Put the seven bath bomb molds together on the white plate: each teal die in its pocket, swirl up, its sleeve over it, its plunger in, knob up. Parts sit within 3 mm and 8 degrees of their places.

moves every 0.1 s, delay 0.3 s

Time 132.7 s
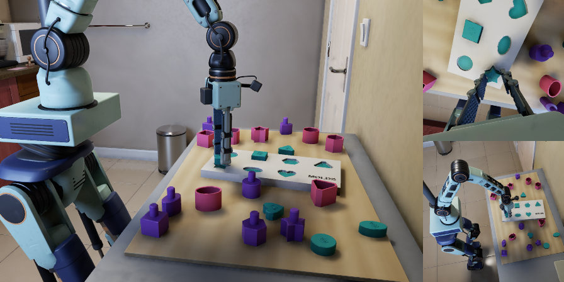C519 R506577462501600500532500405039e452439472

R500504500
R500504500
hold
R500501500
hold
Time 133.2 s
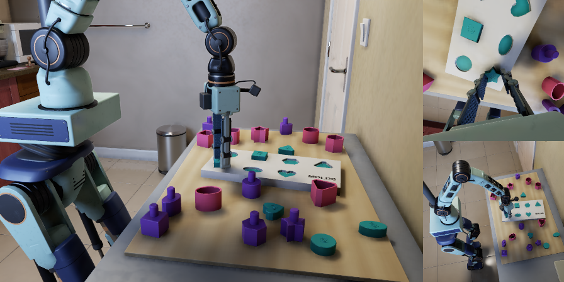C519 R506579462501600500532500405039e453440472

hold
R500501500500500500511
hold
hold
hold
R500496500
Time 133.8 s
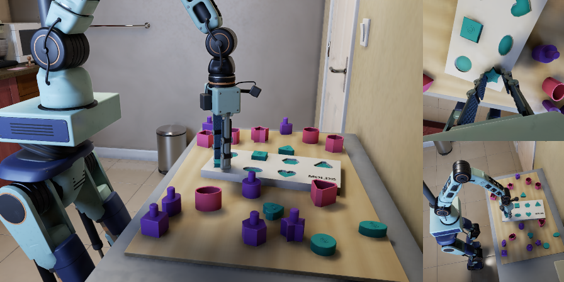C519 R506580462501600500532500405044e453440472

R500491500
R502483497500499500500
R504476492500497500500
R509475481500493500500
R515479468500488500500
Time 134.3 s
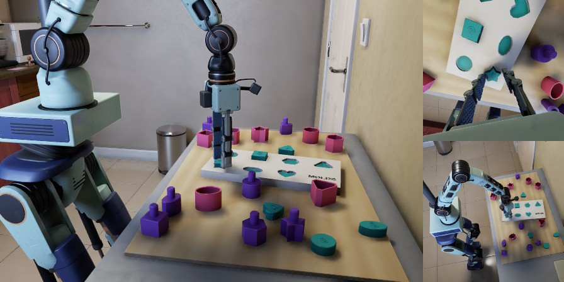C519 R507576462501600500532500405050e451438472

R521485458500485501506
R522492455500484501500
R523497454500483500500
R522499454500483500500
R523501454500483500500
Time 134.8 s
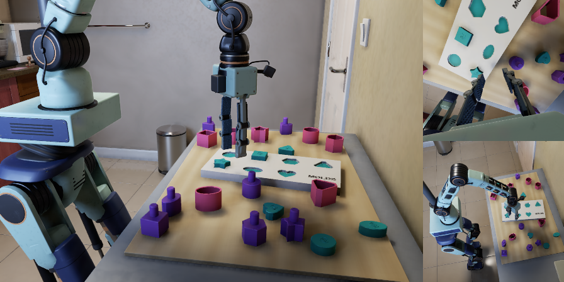C519 R515566444500600500553500415056e450440464

R523503455499484499500
R521507457499485499500
R518513461499486500500
R514517472500490500500
R508518486500495499500
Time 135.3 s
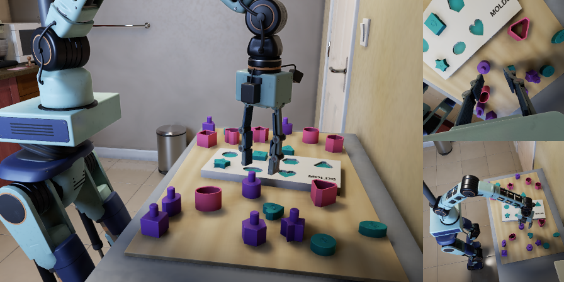C519 R527566419500600500576500435056e458452449

R502513495
R500508499499500499500
R500504500
R500502501
hold
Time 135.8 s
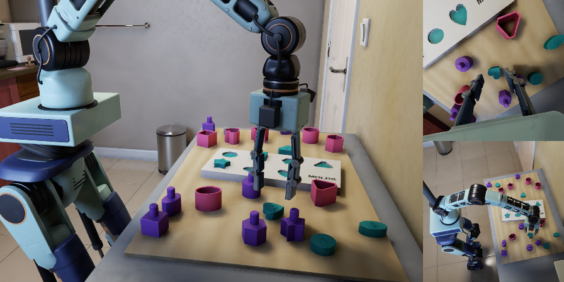C519 R531574411500600501582500443056e462460443

hold
R500506500
R500513500
R500517500499500500500
R500517500
R500512501
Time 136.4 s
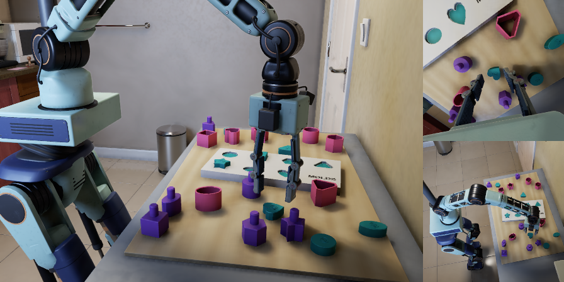C519 R531576411501600500582500442056e463461443

R499507500
R499503500
hold
hold
hold
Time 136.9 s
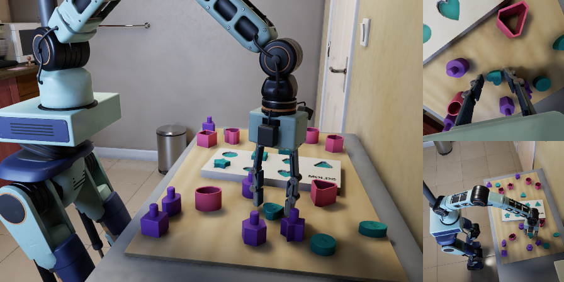C519 R531583411501600499582499442056e465463442

R500500500500500499460
R500500500500500499460
R500500500500500500460
R501500500500500501460
R500500500500500500490
R500500500500500500490
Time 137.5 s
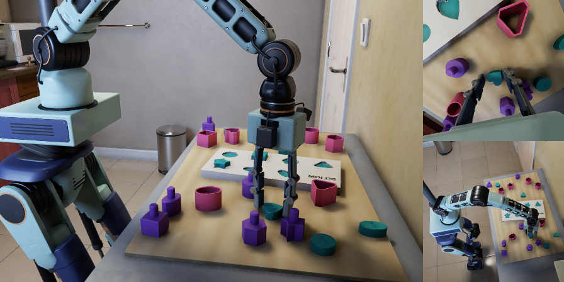C519 R531583411502600499582498442039e465463442

R500496500500500500490
R501490500500501500500
R501485501500505500500
R501483504500510500500
R502484506500515500500
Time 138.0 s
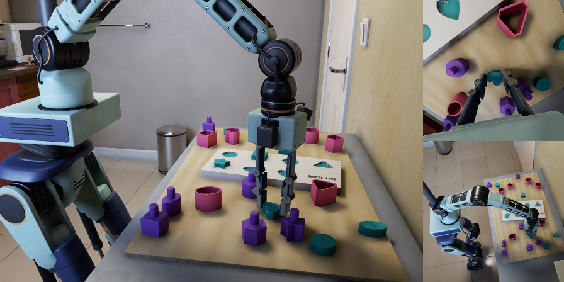C519 R531582411501600499582499442038e464462443

R503486507500518500500
R504489508500518500500
R504490509500519500500
R504492511500519500500
R504493512500519500500
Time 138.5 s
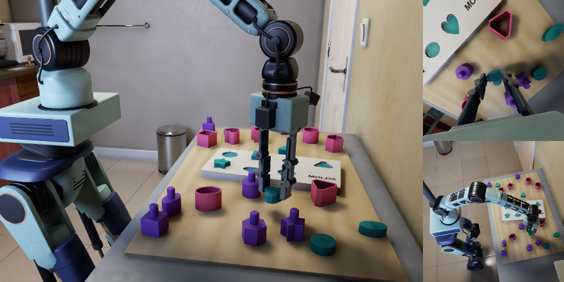C519 R532574414501600499565499424038e464458447

R505494512500518500500
R505496512500518500500
R505497512500519500500
R505497513500519500500
R505497513500518500500
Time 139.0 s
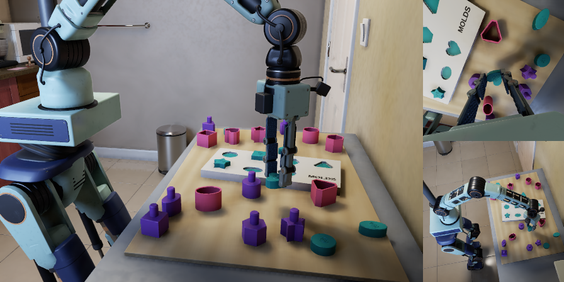C519 R534570420501600499535499406038e465456454

R505498513500518500500
R506499513500518500500
R505500513500519500500
R505500513500519500500
R505500512500519500500
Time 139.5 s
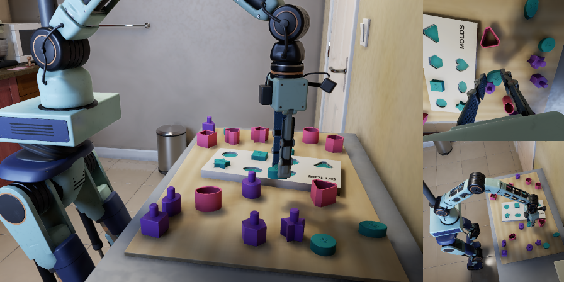C519 R537568427500600499500499400038e468455460

R506500513500518500500
R505500513500518500500
R505500513500518500500
R505501513500519500500
R505501513500519500500
